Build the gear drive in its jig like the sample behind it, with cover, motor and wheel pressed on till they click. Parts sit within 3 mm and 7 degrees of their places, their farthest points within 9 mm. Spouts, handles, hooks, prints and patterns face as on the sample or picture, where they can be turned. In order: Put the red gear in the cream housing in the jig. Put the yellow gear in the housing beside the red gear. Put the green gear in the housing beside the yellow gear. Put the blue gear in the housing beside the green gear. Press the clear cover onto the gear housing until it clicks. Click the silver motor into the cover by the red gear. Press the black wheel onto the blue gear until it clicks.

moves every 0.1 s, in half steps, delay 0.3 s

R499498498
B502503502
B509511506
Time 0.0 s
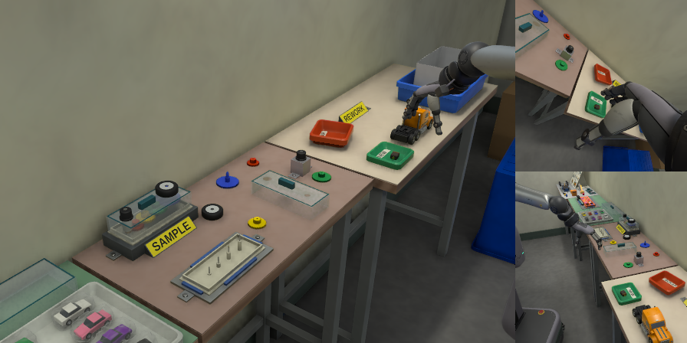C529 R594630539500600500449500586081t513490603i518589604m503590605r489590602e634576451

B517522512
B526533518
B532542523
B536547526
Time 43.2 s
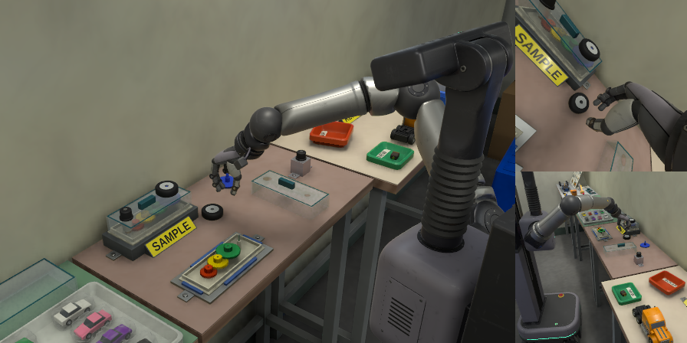C529 R482658521500600500420501560023t512522604i520557606m505557605r492534555e575601502

R496516612
R498524588
R499528556
R499528528
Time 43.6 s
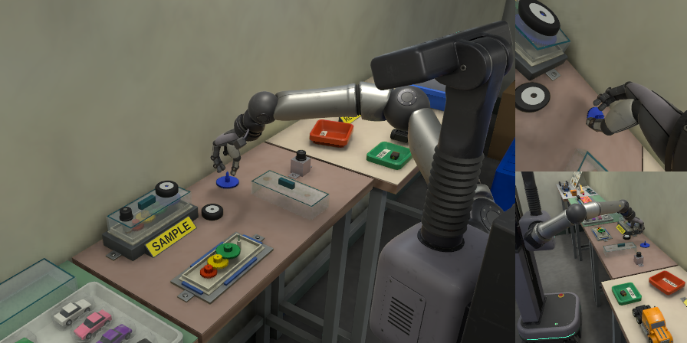C529 R482659541501600499420501560023t512522604i520557606m505557605r492534555e572610507

R501520508
hold
hold
hold
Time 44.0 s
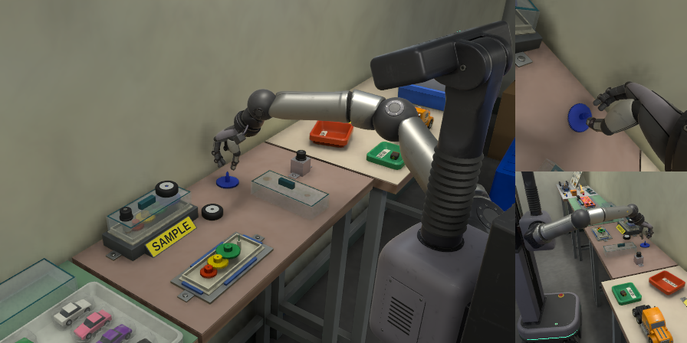C529 R482664550500600500420501560023t512522604i520557606m505557605r492534555e570615509

hold
hold
hold
R499498496
R499496496
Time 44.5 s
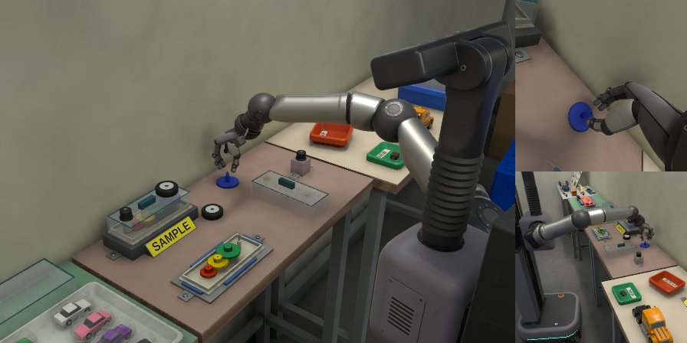C529 R482665550500600500420500560023t512522604i520557606m505557605r492534555e570615509

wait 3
R501506496
R501512496
R501522497
R499526498
R499528498
R499526498500498500500
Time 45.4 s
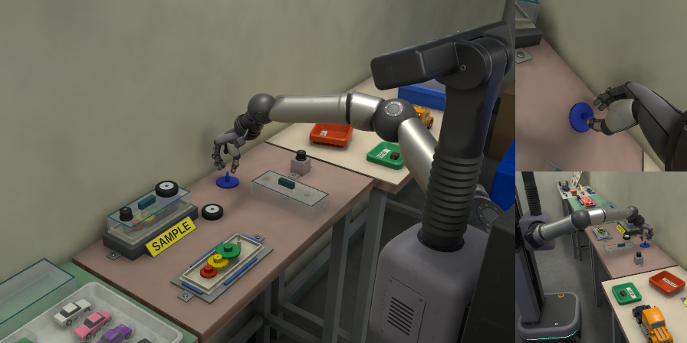C529 R482666550500600500420500560023t512522604i520557606m505557605r492534555e570615509

R499520498
R501514497e504512505
R501508497
hold
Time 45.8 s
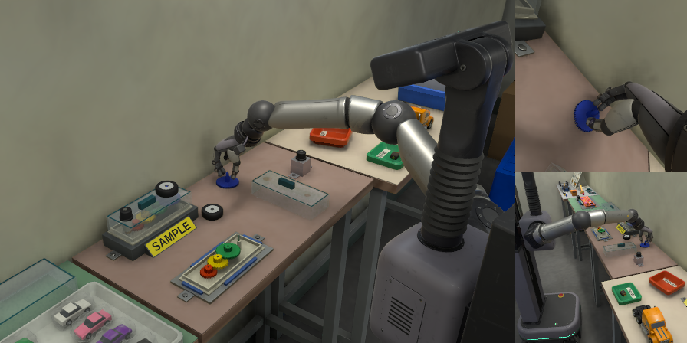C529 R482671550500600500420500560023t512522604i520557606m505557605r492534555e570617509

hold
Rt500504500i500495500m500496500
Rt500505500i500494500m500495500
Ri500494500m500495500
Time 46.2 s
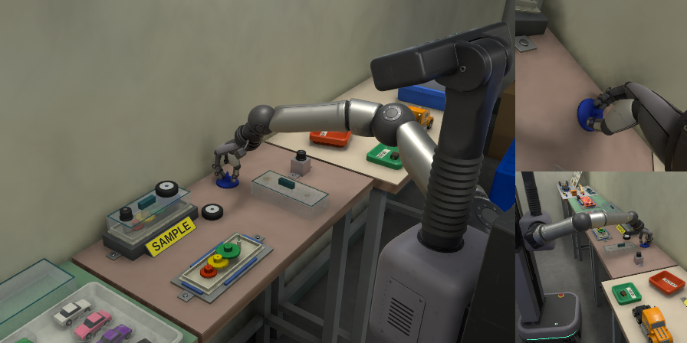C529 R482672550500600500420500559023t512522604i520557606m505557605r492534555e570618510

Rt500504500i500494500m500495500
Rt500504500i500494500m500495500
Rt500504500i500494500m500495500
Rt500504500i500493499m500495500
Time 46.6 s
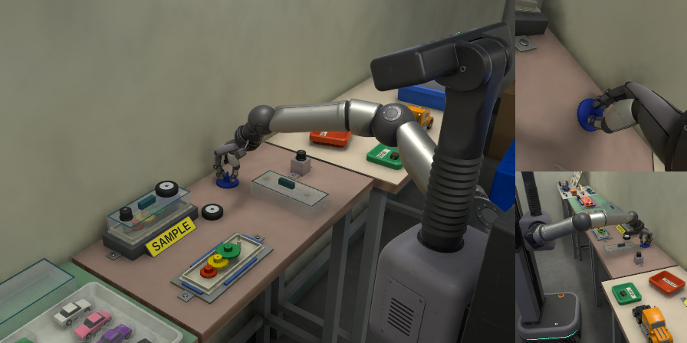C529 R482672550500600500420500559012t512526604i520550606m505552605r492534555e570618510

Rt500502499i499497499m500499499
Rt501506498i499497499m500497498r500500499
Rt501511496i499497498m500496497r500500497
Rt502512496i499496498m500495497
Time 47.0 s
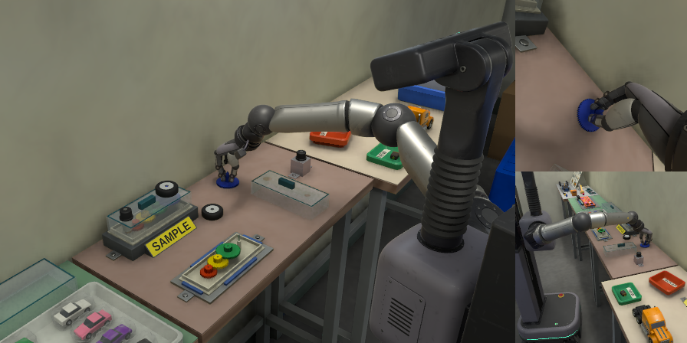C529 R482672550500600500420500559006t512528605i521544606m505548606r492534555e570618510

Ri499496498m500494497
Rt501510497r500500498
Rr500500498
Rt500510497r500500498
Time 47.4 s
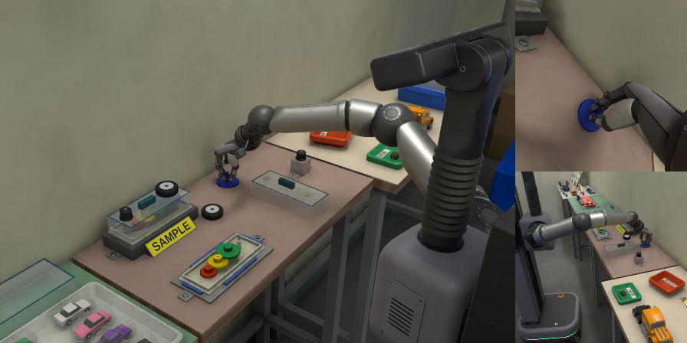C529 R482672550500600500420500559003t513530604i520544605m505548605r492534553e570618510

hold
Rr500500498
R501492496
R500480494
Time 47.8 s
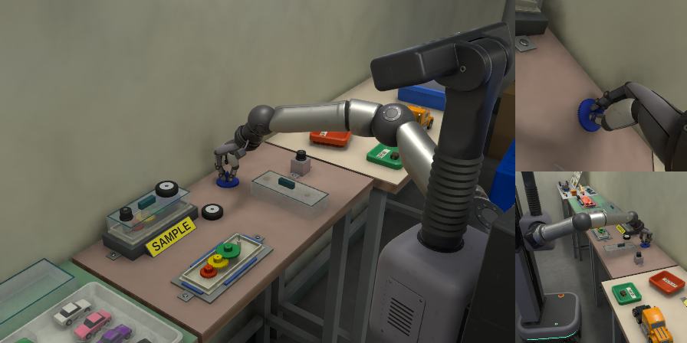C529 R482672550500600500420500559003t513530604i520544605m506548605r492534550e570618510

R503468478m499493497r500501498
R505464454
R508462423
R512464392e534438481
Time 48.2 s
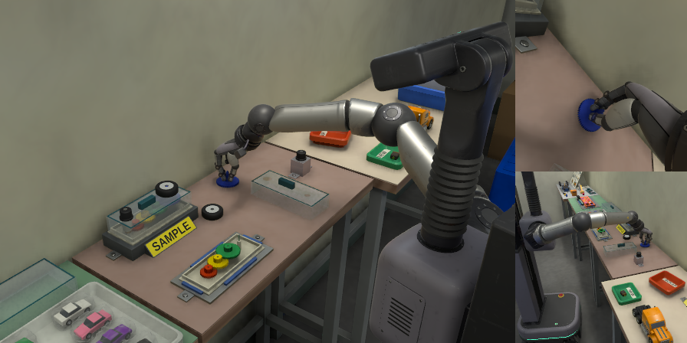C529 R482670549500600500420500559003t513530604i520544605m506548605r492534549e570617509

R515466371i499497499r500501499e534434475
R517470360e531434468
R518472357e522436462
R518474355e517438458
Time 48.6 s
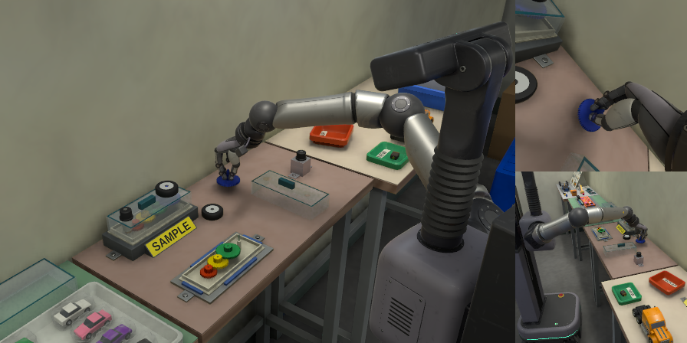C529 R483665537500600500420500559003t513530604i520544605m505548605r492535547e575607507

R516474356e510442456
R516476356e504446452
R517478358e499450449
R517480360e496454448
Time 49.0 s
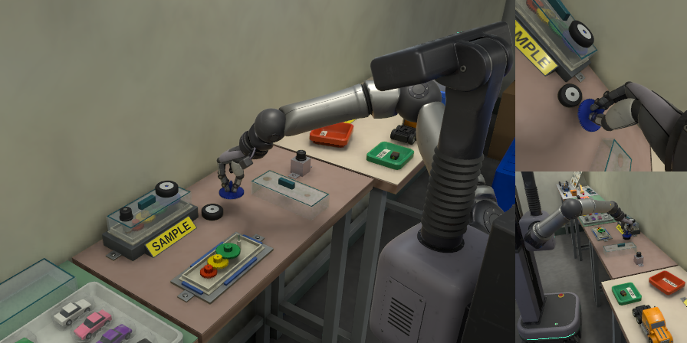C529 R486660512500600500420500559003t513530604i520544605m505548605r492536546e578597500

R515484371e492460450
R513490389e490468455
R510500416e489478464
R506512445t499510497e487488477
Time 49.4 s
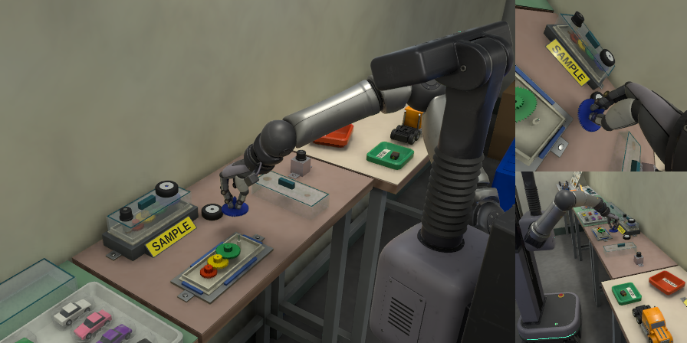C529 R489657489500600500420500559003t513530604i520544605m505548605r492536546e578589492

R504516471e490496489
hold
hold
hold
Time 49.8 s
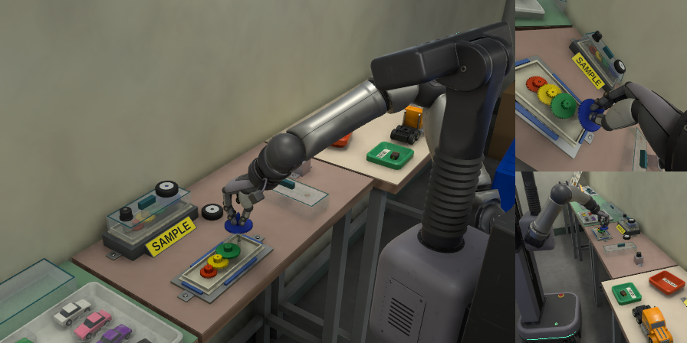C529 R490658478500600500420500559003t513530604i520544605m505548605r492536546e576586487

R499500498
hold
hold
R499502498
R499504498
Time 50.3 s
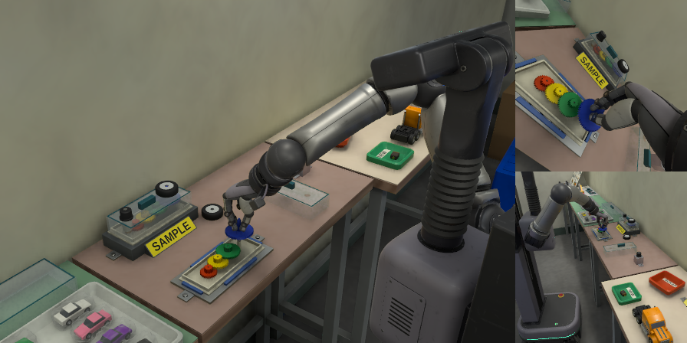C529 R490659478500600500420500559003t512531604i520544605m505549605r492536546e576586487

R499506498
R499506498
R499508498
R500508500
R500510500
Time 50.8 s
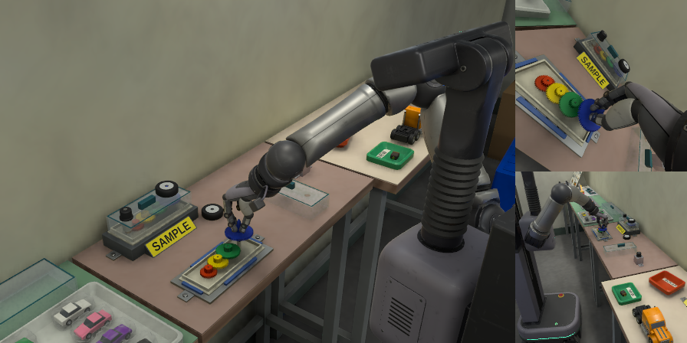C529 R490660477500600500420500559003t512531604i520544605m505549605r492536546e575586487

R498512501
R497514499i499498500
R499514498
R499514498
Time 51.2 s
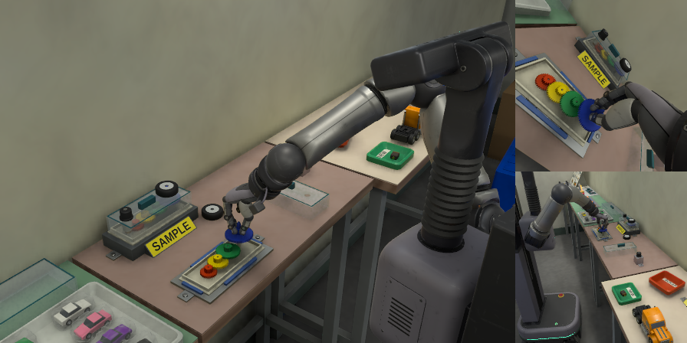C529 R490661478500600500420500559003t512531604i520544605m505549605r492536546e575587487

R500512500
hold
hold
hold
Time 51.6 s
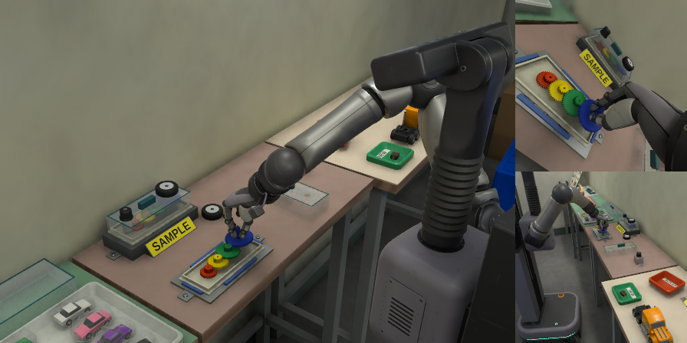C529 R490664478500600500420500559003t512531604i520544606m505549605r492536546e574587487

R499500498
hold
hold
hold
hold
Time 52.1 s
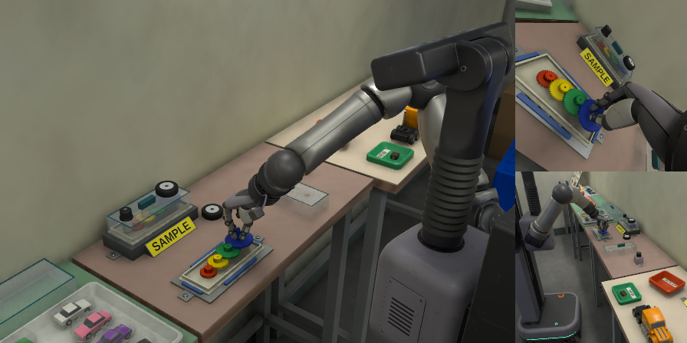C529 R490664478500600500420500559003t512531604i520544606m505549605r492536546e573587487

R500502500
hold
hold
hold
Rt499505498i500499499m500496498
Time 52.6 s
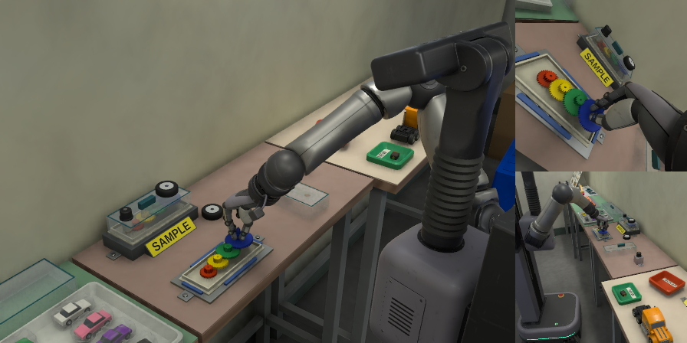C529 R490664478500600500420500559003t512531604i520544606m505548605r492536546e573587486

Rt500501500i500501500m500499500
R499500498t500499500i500502500m500502500
Rt500498500i500503500m500503500
Rt500496500i500504500m500504500
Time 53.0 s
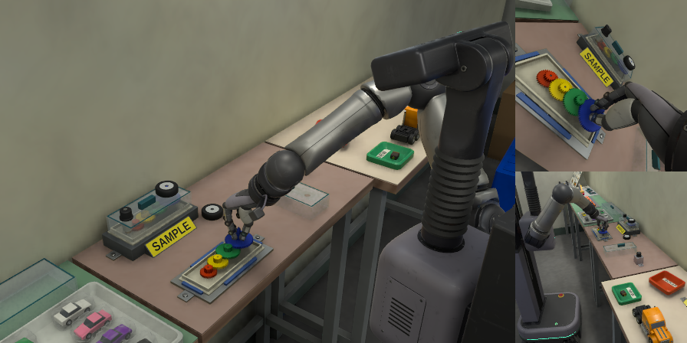C529 R490664478500600500420500559004t512530604i520544605m505549605r492536546e573587487

Rt500493500i500511500m500507500r500499502
Rt500495500m500505500r500499504
Ri500507500m500502500r500499504
Ri500502500r500499505
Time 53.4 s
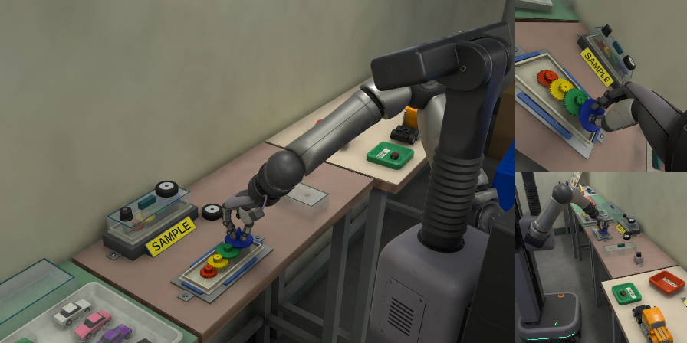C529 R490665478500600500420500559013t512526604i520549605m505553605r492536547e573587487

Rt501500500r500499505
R500498500
Rr500500503
hold
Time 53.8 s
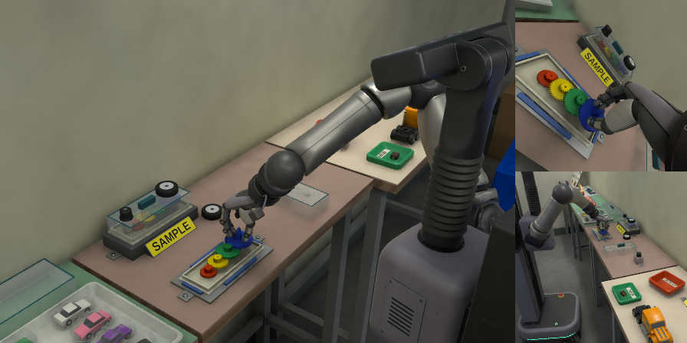C529 R490665478500600500420500559020t512523604i520556605m505556605r492534553e573587486

hold
R499490498
R499482498
R499470498
R500462500500504500500t500497500i500503500m500503500
